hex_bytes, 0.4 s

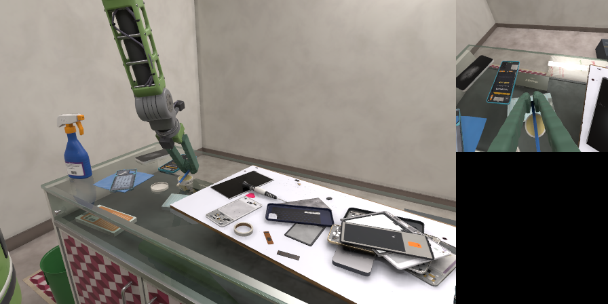R -141 384 895, 14 79 60, 98 0 -22, 6. Camera 421, -1 35 94, 100 2 0

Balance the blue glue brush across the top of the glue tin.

801802814800800800DB1
